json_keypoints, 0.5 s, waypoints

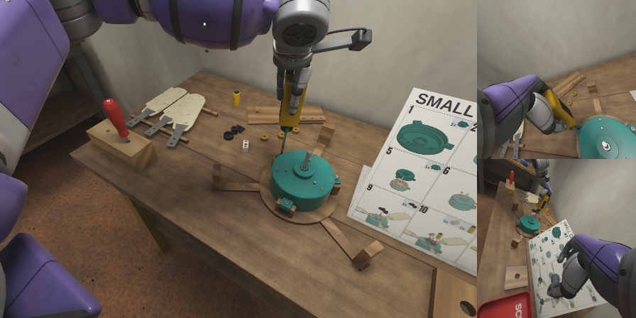R 462 -332 322, 0 0 -100, 61 79 0, 16, tips 17 25 106, 17 69 108, 6 44 74, -10 40 66. L 582 172 217, 2 -5 -100, -91 -41 1, 36, tips 15 -20 125, 21 -71 126, 4 -71 125, -12 -67 122. Base. Head 32 47. Camera 160 43 492, 58 36 -73, 53 -85 0
{"right": {"points": [461.7, -332.0, 441.7, 451.2, -345.9, 321.6, 473.0, -317.5, 321.7], "thumb": [16.7, 25.3, 106.2], "index": [17.3, 68.7, 107.9], "middle": [6.3, 43.5, 74.0], "ring": [-9.9, 40.5, 66.0]}, "left": {"points": [579.8, 177.4, 337.2, 555.9, 160.3, 217.5, 607.3, 183.2, 217.2], "thumb": [15.0, -19.6, 124.6], "index": [20.8, -70.7, 125.6], "middle": [3.9, -71.0, 125.2], "ring": [-12.1, -66.7, 121.8]}, "base": [0.0, 0.0, 0.000], "head": [0.564, 0.820]}

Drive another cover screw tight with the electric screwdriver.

{"right": {"points": [462.4, -332.0, 441.6, 451.8, -346.1, 321.6, 473.8, -317.5, 321.7], "thumb": [16.6, 25.3, 106.1], "index": [17.3, 68.6, 107.9], "middle": [6.3, 43.1, 73.6], "ring": [-9.9, 40.5, 66.1]}, "left": {"points": [582.3, 176.1, 333.9, 561.1, 181.6, 214.1, 596.0, 159.8, 214.0], "thumb": [17.3, -50.7, 115.5], "index": [20.3, -52.6, 120.5], "middle": [3.8, -62.0, 122.6], "ring": [-12.1, -63.7, 120.8]}, "base": [0.2, 0.1, 0.000]}
